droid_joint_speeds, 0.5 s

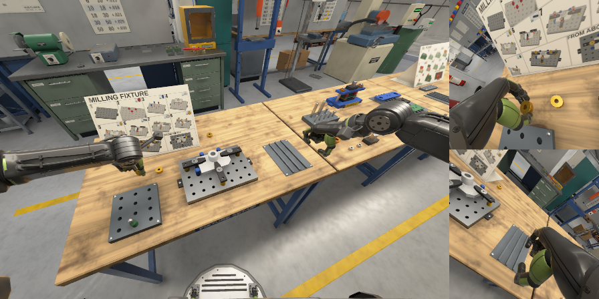R joints 101 75 -102 106 88 -50 7, 491 -332 166, 0 0 -100, 91 42 0, 21, tips 16 21 106, 17 72 108, 6 44 74, -10 40 66, -21 39 60. L joints 92 58 -110 114 48 -87 114, 470 327 74, 0 0 -100, -63 -77 0, 25, tips 15 -27 124, 24 -65 125, 6 -67 126, -10 -40 60, -21 -39 54. Torso joints 461. Base. Head -1 46. Camera 102 -1 571, 69 -1 -72, -2 -100 0

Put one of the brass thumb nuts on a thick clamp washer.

[0.00, 0.01, 0.00, 0.01, -0.01, 0.00, 0.01, 0.78, 0.000, 0.000, 0.000, 0.000, 0.000, 0.000, 0.000, 0.000, 0.000, 0.000, 0.000, 0.000, 0.000, 0.000, 0.000, 0.10, -0.91, 0.13, -0.63, 0.77, -0.65, 0.96, 0.90, 0.002, -0.002, -0.002, 0.000, 0.002, 0.000, 0.000, 0.000, 0.000, -0.002, -0.002, -0.004, -0.002, -0.003, -0.004, -0.001, 0.000, 0.000, 0.000, 0.00, 0.00]
